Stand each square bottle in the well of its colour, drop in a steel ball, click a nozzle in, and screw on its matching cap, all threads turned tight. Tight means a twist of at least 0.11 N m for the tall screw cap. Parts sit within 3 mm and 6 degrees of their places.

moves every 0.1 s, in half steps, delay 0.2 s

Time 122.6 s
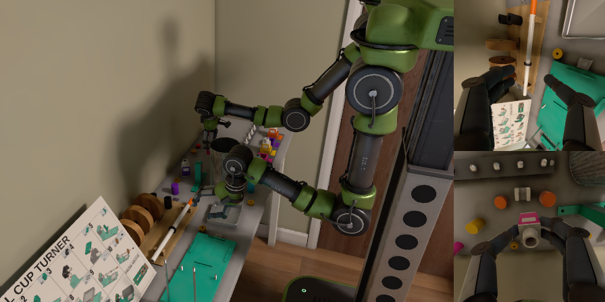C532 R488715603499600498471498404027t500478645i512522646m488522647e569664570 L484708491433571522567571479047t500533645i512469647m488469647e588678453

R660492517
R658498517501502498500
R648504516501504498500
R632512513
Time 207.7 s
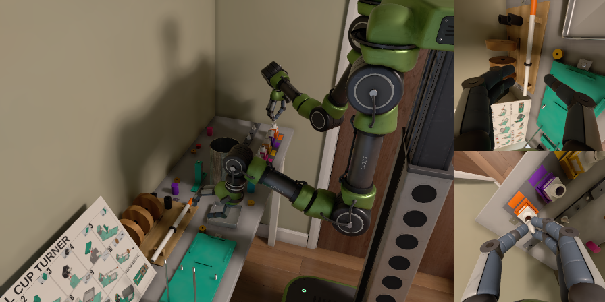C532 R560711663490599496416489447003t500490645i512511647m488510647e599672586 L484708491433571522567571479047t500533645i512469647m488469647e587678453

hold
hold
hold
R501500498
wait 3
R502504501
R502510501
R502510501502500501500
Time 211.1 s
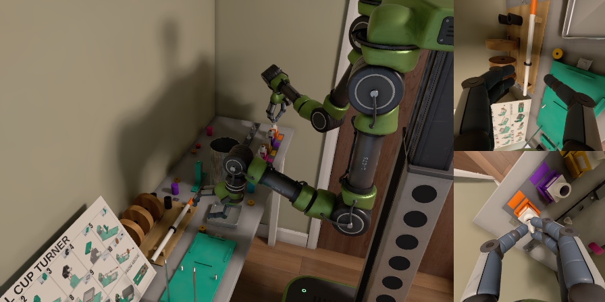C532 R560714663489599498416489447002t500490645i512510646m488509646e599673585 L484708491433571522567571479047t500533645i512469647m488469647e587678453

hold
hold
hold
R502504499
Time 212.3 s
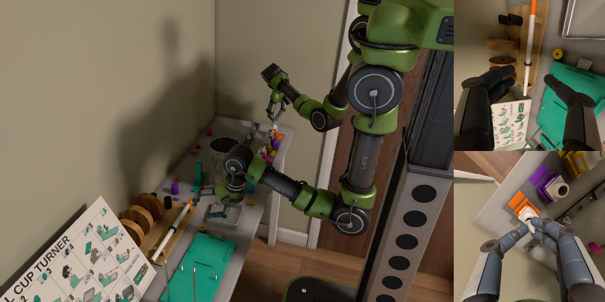C532 R559713663490599496416489447003t500491645i512511647m488510647e599673586 L484708491433571522567571479047t500533645i512469647m488469647e587678453

R501510498
R502512499
R503512497
hold
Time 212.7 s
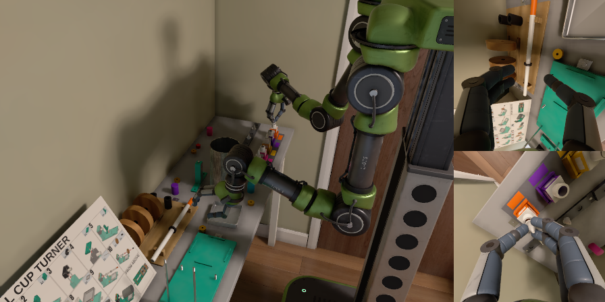C532 R559714663490599496416489447003t500491645i512510647m488510647e599673586 L484708491433571522567571479047t500533645i512469647m488469647e587678453

R503512497499500498500
hold
hold
hold
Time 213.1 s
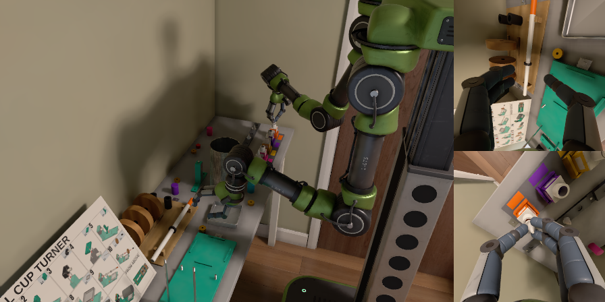C532 R559714663490599496416489447003t500490645i512510646m488509646e599672586 L484708491433571522567571479047t500533645i512469647m488469647e587678453

hold
hold
hold
hold
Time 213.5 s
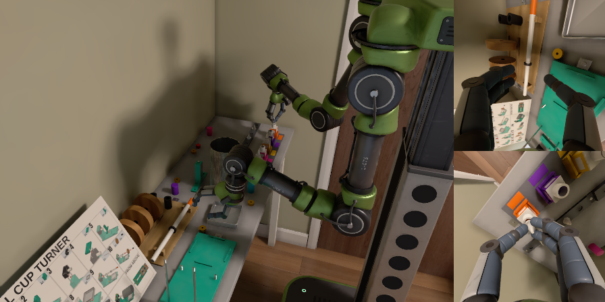C532 R559714663490599496416489447003t500490645i512510646m488509646e599672586 L484708491433571522567571479047t500533645i512469647m488469647e587678453

hold
hold
hold
hold
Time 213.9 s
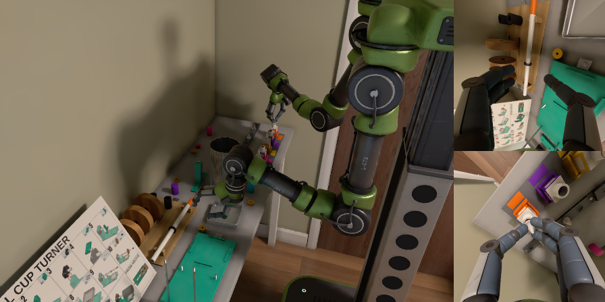C532 R559714663490599496416489447003t500490645i512510646m488509646e599672586 L484708491433571522567571479047t500533645i512469647m488469647e587678453

Ri500499500m500497499
hold
hold
hold
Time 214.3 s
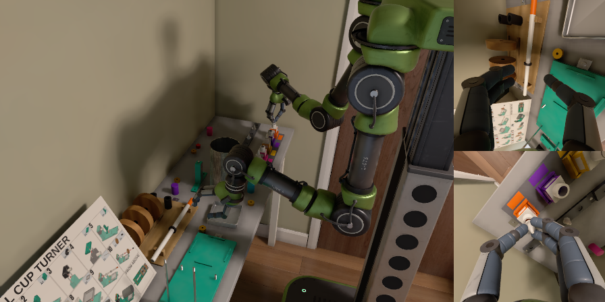C532 R559714663490599496416489447003t500490645i512510646m488509646e599672586 L484708491433571522567571479047t500533645i512469647m488469647e587678453

hold
hold
hold
hold
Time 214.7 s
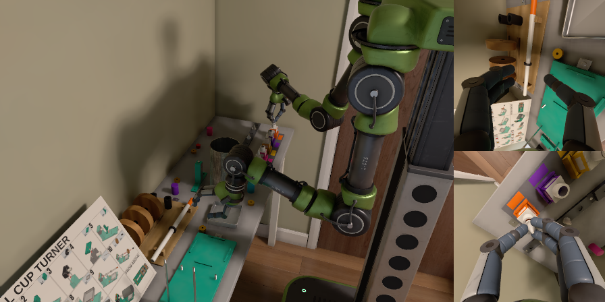C532 R559714663490599496416489447003t500490645i512510646m488509646e599672586 L484708491433571522567571479047t500533645i512469647m488469647e587678453

R502504499
R501498498
R501494498
R501490498
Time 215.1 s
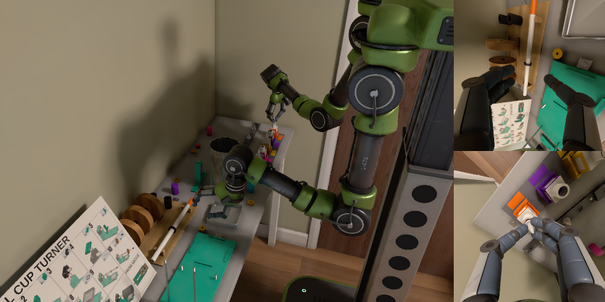C532 R559714663490599496416490447003t500490645i512510646m488509646e599672586 L484708491433571522567571479047t500533645i512469647m488469647e587678453

R502490499
R504492499502500501500
R504498499
R504502499
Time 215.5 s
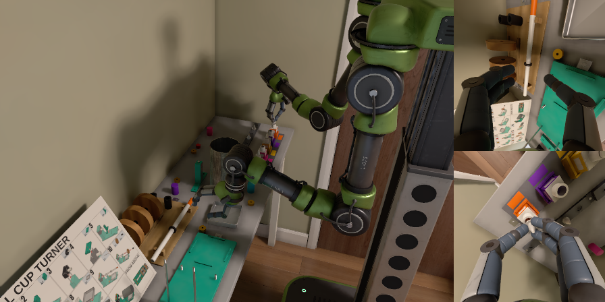C532 R559713663490599496416490447003t500491645i512511647m488510646e599672586 L484708491433571522567571479047t500533645i512469647m488469647e587678453

R502506499
R502510499
R502512499
R502510499
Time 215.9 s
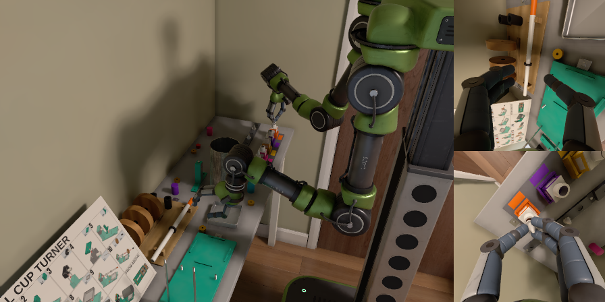C532 R560714663490599496416490447003t500491645i512511647m488510646e599672586 L484708491433571522567571479047t500533645i512469647m488469647e587678453

R503510497
hold
R502510499
hold
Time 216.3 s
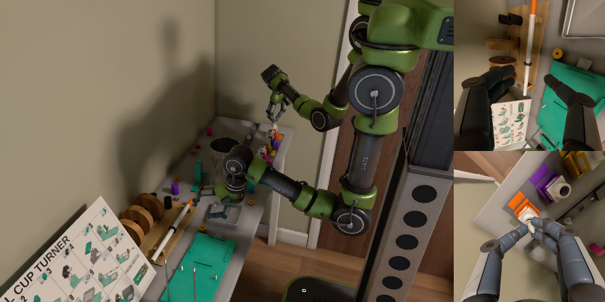C532 R560714663490599497416490447003t500491645i512511647m488509646e599672586 L484708491433571522567571479047t500533645i512469647m488469647e587678453

hold
hold
hold
hold
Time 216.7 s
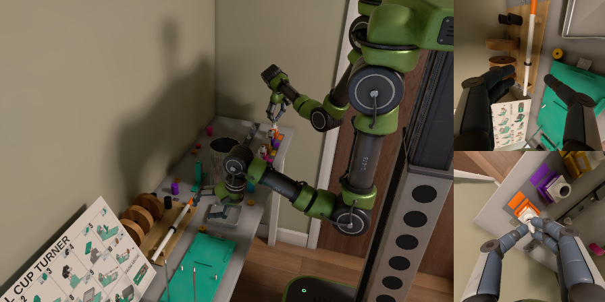C532 R560714663490599497416490447003t500491645i512511647m488509646e599673586 L484708491433571522567571479047t500533645i512469647m488469647e587678453

hold
hold
hold
hold
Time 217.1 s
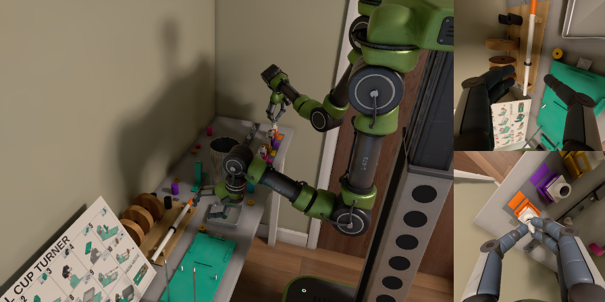C532 R560714663490599497416490447003t500491645i512511647m488509646e599673586 L484708491433571522567571479047t500533645i512469647m488469647e587678453

hold
hold
hold
hold
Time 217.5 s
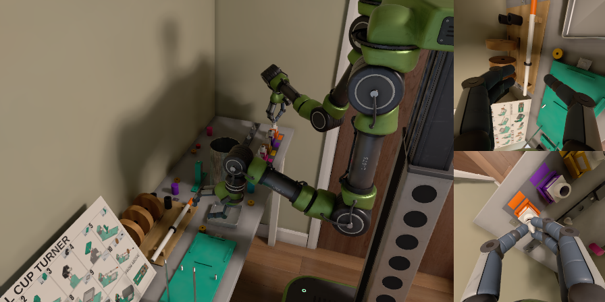C532 R560714663490599497416490447003t500491645i512511647m488509646e599673586 L484708491433571522567571479047t500533645i512469647m488469647e587678453

hold
hold
hold
hold
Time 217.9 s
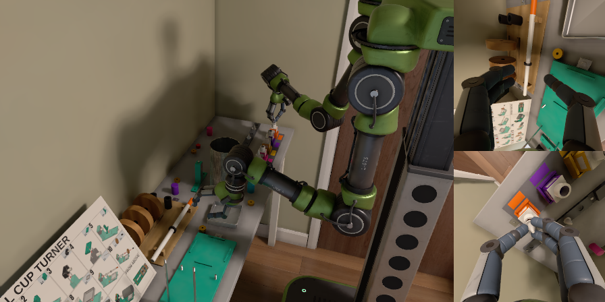C532 R560714663490599497416490447003t500491645i512511647m488509646e599673586 L484708491433571522567571479047t500533645i512469647m488469647e587678453

hold
R501504498
R501498498
R501492498
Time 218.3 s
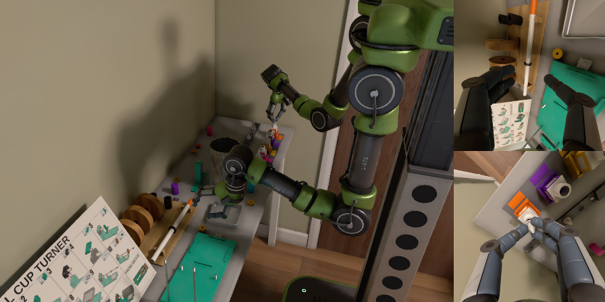C532 R560714663490599497416490447003t500491645i512511647m488509646e599673586 L484708491433571522567571479047t500533645i512469647m488469647e587678453

R502490499
R502488501
R502492501
R502498501
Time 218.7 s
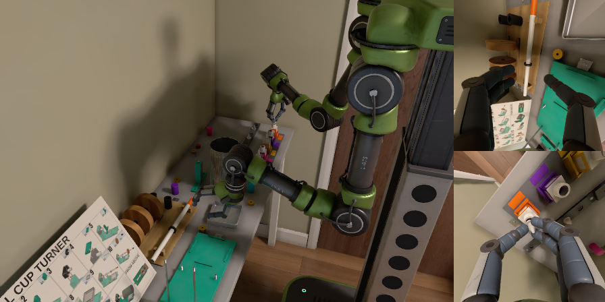C532 R560714663490599496416490447003t500491645i512511647m488509646e599673586 L483708492433571522567571479047t500533645i512469647m488469647e587678453

R502504501
R502506501
R501508498
R501510498
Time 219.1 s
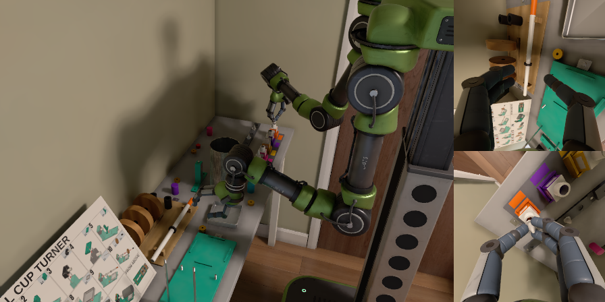C532 R560714664490599496416490447003t500491645i512511647m488509646e599672586 L484708491433571522567571479047t500533645i512469647m488469647e587678453

R501510496
R503510497
hold
hold
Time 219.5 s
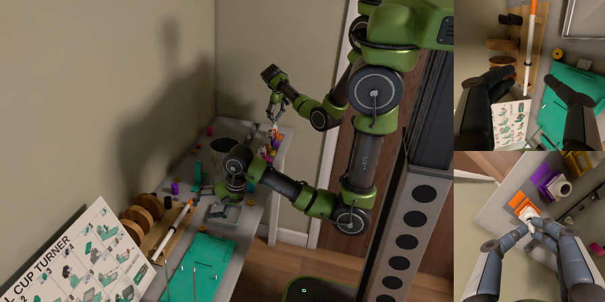C532 R560714664490599497416490447003t500490645i512511647m488509646e599672586 L484708491432571522567571479047t500533645i512469647m488469647e587678453

hold
hold
R503518497
R503526497
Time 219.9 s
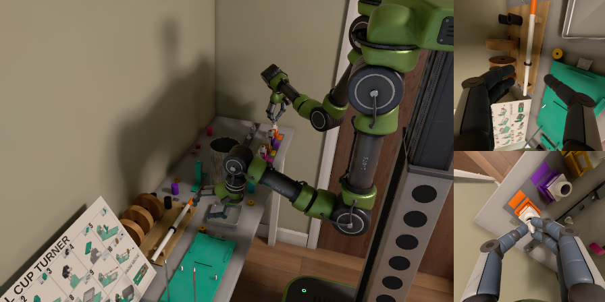C532 R560714664490599497416490447003t500490645i512511646m488509646e599672586 L484708491433571522567571479047t500533645i512469647m488469647e587678453

R504534495
R506542495i500497500m500498500
R506548495
R506554495
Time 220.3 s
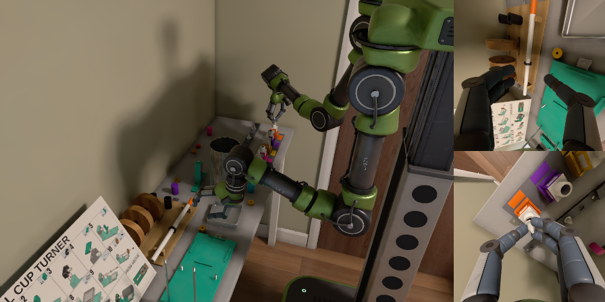C532 R560715663489599498416490446003t500490645i512510646m488509645e599672586 L484708491432570522567571479047t500533645i512469647m488469647e587678453

R506554495
R506552495495502496500
R503542497
R502530499
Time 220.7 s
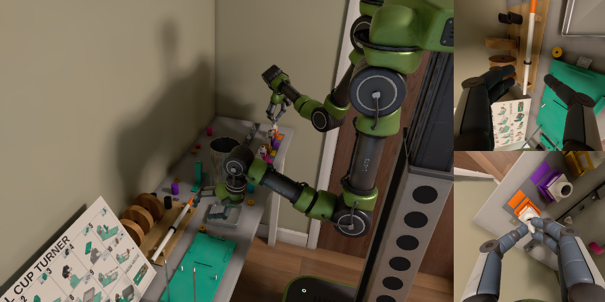C532 R560715663488599499416490446002t500491644i512511646m488510644e599672586 L484708490432570522567571479047t500533645i512469647m488469647e587678453

R501520498
R500514500
R501512498
hold
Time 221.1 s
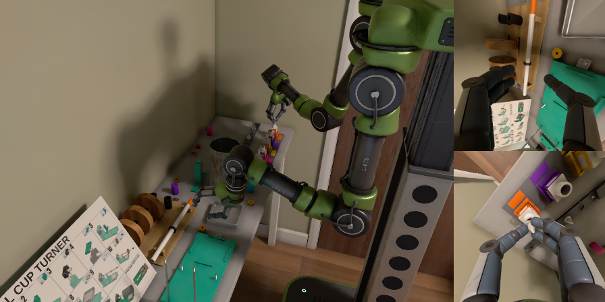C532 R560715664489599497416489447003t500490645i512510646m488509645e599672586 L484708491433571522567571479047t500533645i512469647m488469647e587678453

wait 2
R502506499
R502498499
R502492499
R501488498
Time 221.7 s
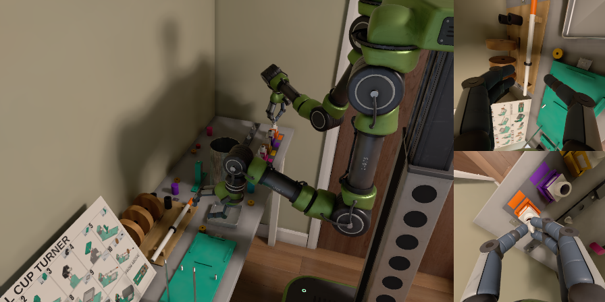C532 R560714663490599497416489447003t500490645i512510646m488509645e599672586 L484708491433571522567571479047t500533645i512469647m488469647e587678453

hold
R502492494
R502498494500498500500
R502504494
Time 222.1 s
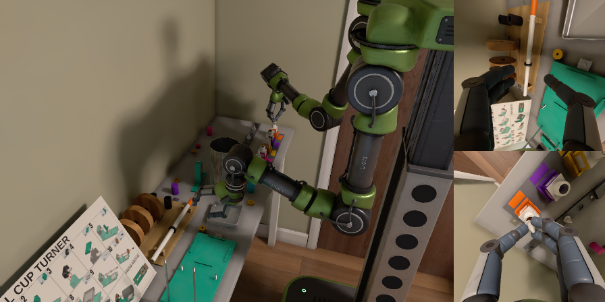C532 R559713664490599496416490447003t500490645i512511647m488509646e599672587 L484708492433571522567571479047t500533645i512469647m488469647e587678453

R501508496
R501510498
R502510499
R503510497
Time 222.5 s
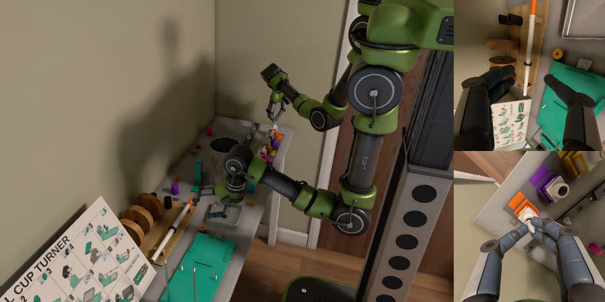C532 R560714663490599496416490447003t500490645i512511647m488509646e599672586 L484708491433571522567571479047t500533645i512469647m488469647e587678453

R503510497
hold
hold
R502514499
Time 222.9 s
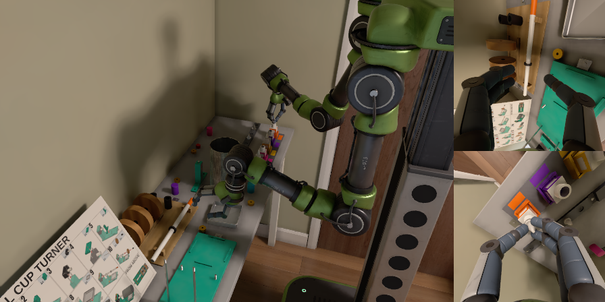C532 R560715663490599496416490447002t500491645i512511647m488509646e599672586 L484708491432571522567571479047t500533645i512469647m488469647e587678453

R503522497
R504528495
R504534495
R506536495
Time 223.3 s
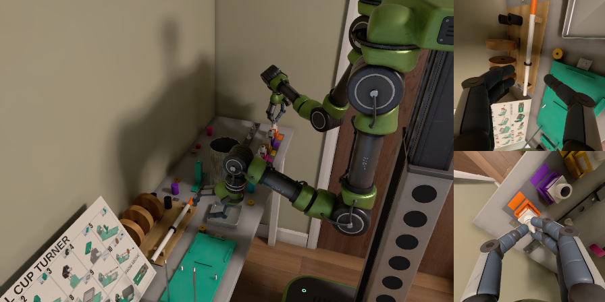C532 R560716663490599497416490447002t500491645i512511647m488509646e599673586 L484708491433571522567571479047t500533645i512469647m488469647e587678453

R506540495
R506540495
hold
R504528495
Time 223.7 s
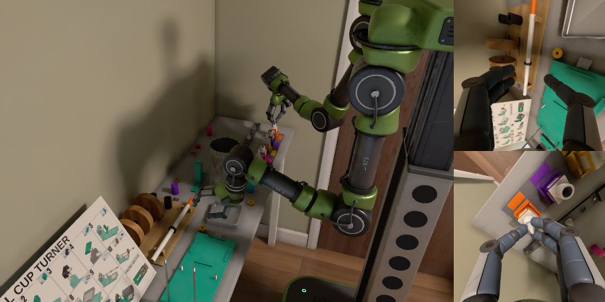C532 R560717663489599497416489446003t500490645i512510645m488508645e599672586 L484708491432570522567571479047t500533645i512469647m488469647e587678453

R503516497
R501506498499500498500
R501500498
R501498498
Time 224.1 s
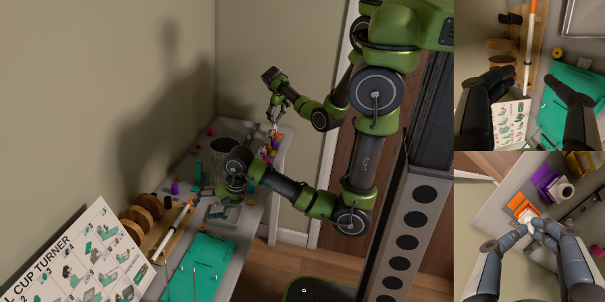C532 R560716663489599496416489447003t500490645i512511646m488508646e599673586 L484708491433571522567571479047t500533645i512469647m488469647e587678453

hold
hold
hold
hold
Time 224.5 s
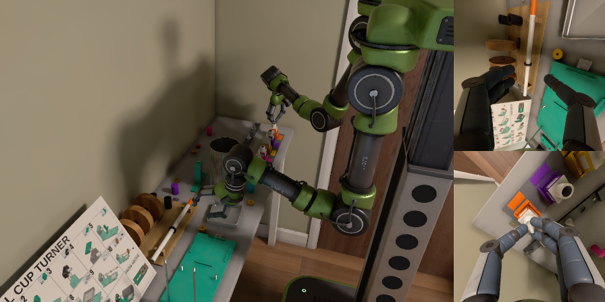C532 R560716663490599496416490447002t500490645i512510646m488508646e599673586 L484708491433571522567571479047t500533645i512469647m488469647e587678453

hold
hold
hold
hold
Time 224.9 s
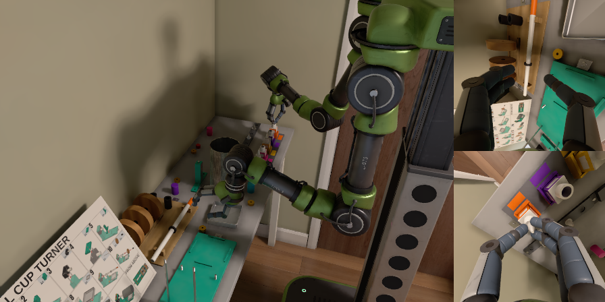C532 R560716663490599496416490447002t500490645i512510646m488509646e599673586 L484708491433571522567571479047t500533645i512469647m488469647e587678453

hold
Rt500503499
Rt500501500i500499500m500499500
Rt500499500i500501500m500501500
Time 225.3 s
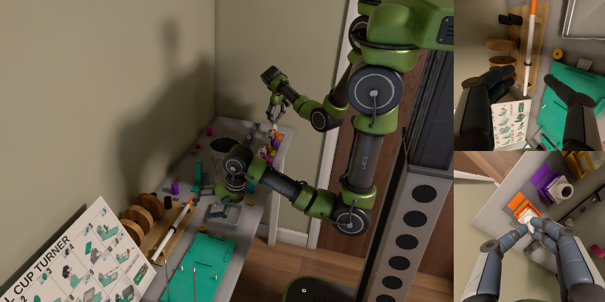C532 R560716663490599496416490447002t500490645i512510646m488509646e599673586 L484708491433571522567571479047t500533645i512469647m488469647e587678453

Rt500498500i500502500m500502500
Rt500497500i500504500m500504500
Rt500496500i500505500m500505500
Rt500495500i500506501m500507501
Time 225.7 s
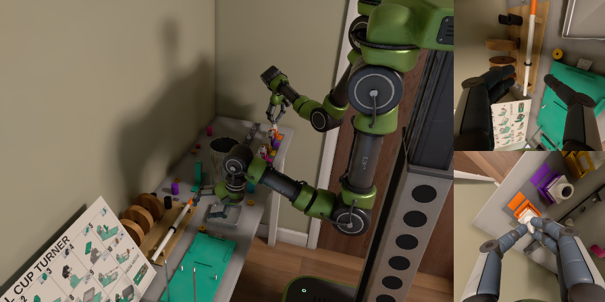C532 R560716663490599496416490447005t500488646i512511646m488509646e599673586 L484708491433571522567571479047t500533645i512469647m488469647e587678453

Ri500506501m500506501
Ri500503501
Rm500501500
Ri500499500
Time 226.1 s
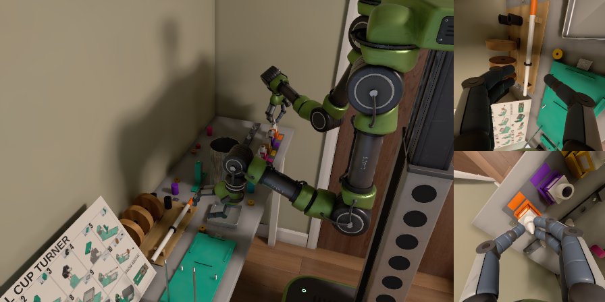C532 R560716663490599496416490447015t500484646i512516647m488515647e599673586 L484708491433571522567571479047t500533645i512469647m488469647e587678453

R501494498
R501486498
R501472498
R500458500
R484458512500492500500
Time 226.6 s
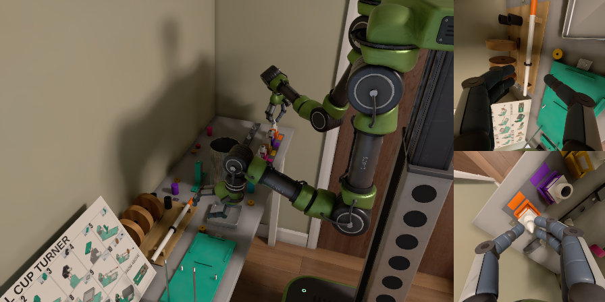C532 R560715663490599496416490447017t500483646i512516647m488517647e599673586 L484708491433571522567571479047t500533645i512469647m488469647e587678453

R465470527498484499500
R439500544498472499500
R420532557497464497500
R412560561497460497500
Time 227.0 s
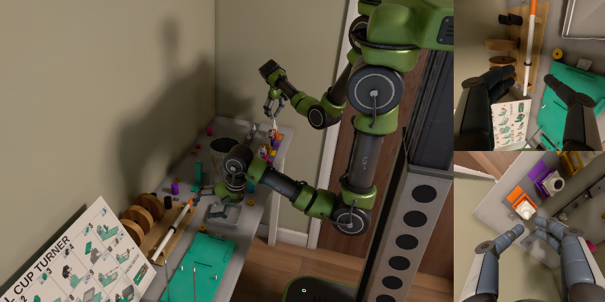C532 R554710667491599495421490440017t500483646i512516647m488517647e595670591 L484708491432571522567571479047t500533645i512469647m488469647e587678453

R415574560499462498500
R434580545500470500500
R455578530501478502500
R477568514501488502500
